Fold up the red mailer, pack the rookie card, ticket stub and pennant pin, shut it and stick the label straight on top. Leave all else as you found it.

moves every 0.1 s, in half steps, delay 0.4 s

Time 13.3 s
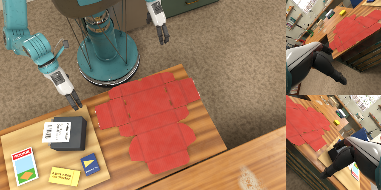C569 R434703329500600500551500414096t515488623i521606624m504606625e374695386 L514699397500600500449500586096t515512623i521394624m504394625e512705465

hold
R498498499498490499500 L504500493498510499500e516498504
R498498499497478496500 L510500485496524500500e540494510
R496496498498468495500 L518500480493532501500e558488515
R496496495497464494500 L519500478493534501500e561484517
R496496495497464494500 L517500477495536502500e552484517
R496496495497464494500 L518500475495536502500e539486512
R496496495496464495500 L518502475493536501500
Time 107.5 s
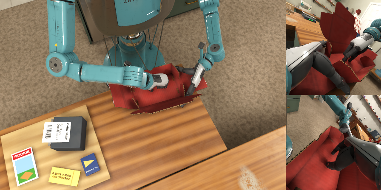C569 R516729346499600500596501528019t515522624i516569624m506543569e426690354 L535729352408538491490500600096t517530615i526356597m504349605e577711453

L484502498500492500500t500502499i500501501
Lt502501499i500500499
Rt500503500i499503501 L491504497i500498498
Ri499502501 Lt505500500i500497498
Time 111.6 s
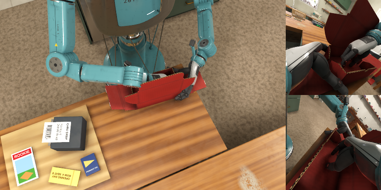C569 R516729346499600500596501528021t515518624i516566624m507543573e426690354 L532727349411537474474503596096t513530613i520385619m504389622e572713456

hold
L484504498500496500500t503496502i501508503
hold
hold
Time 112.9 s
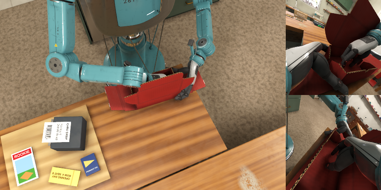C569 R515729345498600500596502528019t515521624i516568625m507543573e426690354 L531728349411537473472503596096t515529613i521385619m504389622e571714457

R476468491 Lt499497502i500502501
R494494498 Lt499497502
Lt501497502i500501500
R500500500 L500500500t502496502m500502501
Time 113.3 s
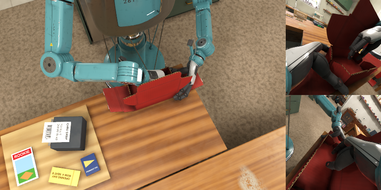C569 R509714343501600500596499528021t515522624i515572625m507543574e419684351 L531728349411537472472503596096t514531611i521392622m504389622e571714457

Lt502495503i500502501m500503502
Lt501495503i500502501m500503502
Lt500494503i500503501m500503501
Lt500493503
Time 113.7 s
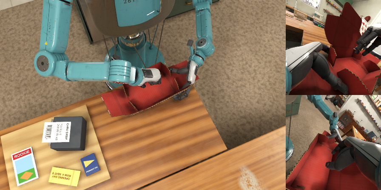C569 R508712343502600501596498528021t515521624i515572625m507543575e419684350 L531728349411537472471503596096t514527614i521394623m504389622e571714458

Lt500492503i500503500
Lt500490504m500501500
Lt500495502i500499500m500499500
Lt500499501i500496500
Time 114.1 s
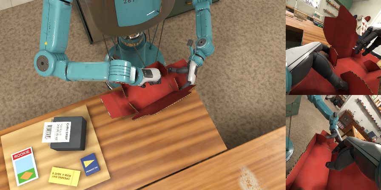C569 R508712343502600501596498528021t515521624i515572625m507543575e419684350 L531728349411537472471503596096t515520618i521396624m504392624e571714458

Lt500503499i500495499m500498500
R500502500500498500500 Lm500498500
R498522506500488500500 L504500501t500508498i500493496m500494497
R498544512499478502500 L507498505t500515494i500485491m500485491
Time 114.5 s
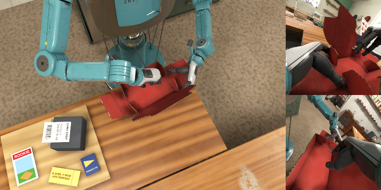C569 R508712343502600501596498528021t515521624i515572625m507543575e419684350 L531728349411537472471503596096t515512621i521397624m504393623e571714458

R496556516499472502500 L509498505t503520488i500480487m500483488
R496556516497472503500 L507498505t500515488i500485489
R496558511497480501500 Lt498508492i500490491m500491492
R499554504 L502500501t499504495
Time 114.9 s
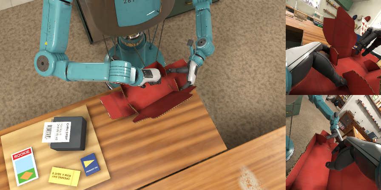C569 R507715343502600501594498534021t515521624i515572625m507543575e419685351 L531728349412537472471503596096t515518620i521390621m504388622e571713458

R500540500 Lt500502497
R500522500
R498516499
R498520499
